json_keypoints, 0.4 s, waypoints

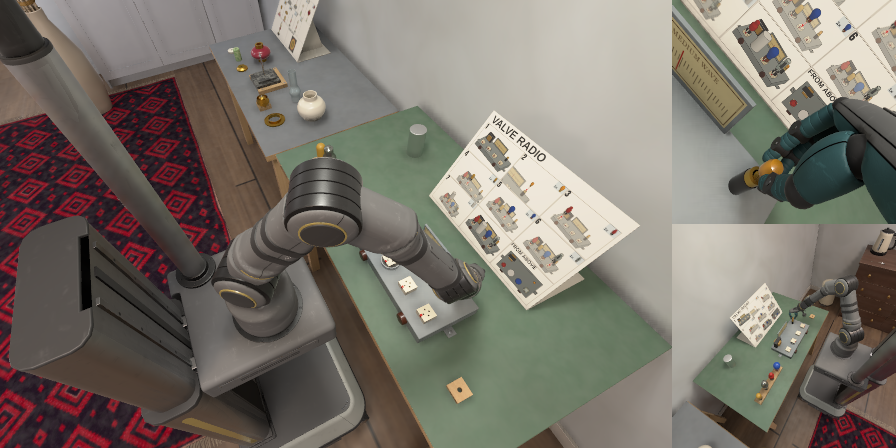R 484 -140 99, -1 5 -100, 99 15 0, 7, tips 13 28 104, 20 48 106, 5 46 105. Base. Camera 107 -347 835, 22 55 -81, 90 -43 -5
{"arm": {"points": [485.0, -145.1, 219.1, 470.8, -141.5, 99.3, 497.1, -137.7, 99.2], "thumb": [12.6, 28.1, 104.5], "index": [20.3, 48.2, 106.3], "middle": [5.4, 46.3, 104.9]}, "base": [0.0, 0.0, 0.000]}

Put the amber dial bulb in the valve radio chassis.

{"arm": {"points": [484.8, -145.3, 224.4, 473.7, -141.3, 104.6, 493.5, -138.4, 104.5], "thumb": [16.2, 44.6, 98.9], "index": [17.9, 36.7, 102.1], "middle": [5.0, 40.5, 102.1]}}
